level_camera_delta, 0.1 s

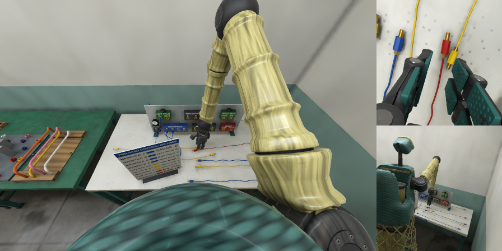R 84 780 493, -6 100 -1, -8 0 100, 30. Base. Head -16 49. Camera 874, 0 75 66, 100 0 0

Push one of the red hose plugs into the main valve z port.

R498509509500489501500 B500500500
